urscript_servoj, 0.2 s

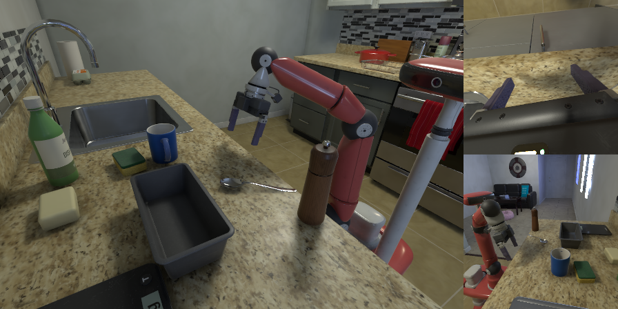R joints 17 -6 -18 72 9 100 -42, 360 -187 957, 30 1 -95, -14 99 -4, 110. Torso joints 177. Camera 724 410 1279, -42 -76 -49, -88 48 0
servoj([0.3048, -0.1092, -0.3158, 1.2510, 0.1499, 1.7452, -0.7246])
rq_move(0)
set_torso([0.177])

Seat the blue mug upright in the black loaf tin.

servoj([0.3422, -0.0115, -0.4154, 1.1563, 0.4237, 1.6698, -0.8889])
